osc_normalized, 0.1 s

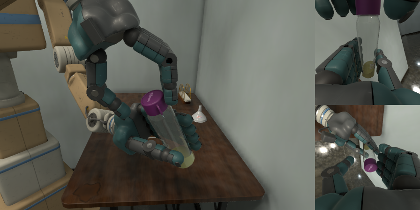R 722 107 333, 32 38 -87, 63 59 50, 73, tips 0 -56 180, 43 43 183, 14 43 183, -14 43 183, -43 43 183. L 767 156 222, 99 7 15, 12 -90 -42, 42, tips 0 38 195, 43 -29 197, 14 -29 197, -14 -29 197, -43 -29 197. Camera 963 -137 459, -60 70 -40, 75 66 2

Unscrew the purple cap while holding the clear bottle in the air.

[-0.001, 0.002, 0.000, 0.104, 0.128, -0.289, 0.07, 0.000, 0.077, 0.005, 0.000, 0.000, 0.000, 0.000, 0.000, 0.000, 0.000, 0.000, 0.000, 0.000, 0.000, 0.000, 0.000, 0.001, 0.000, 0.000, 0.000, 0.000, 0.66, 0.000, 0.000, 0.000, 0.000, 0.000, 0.000, 0.000, 0.000, 0.000, 0.000, 0.000, 0.000, 0.000, 0.000, 0.000]
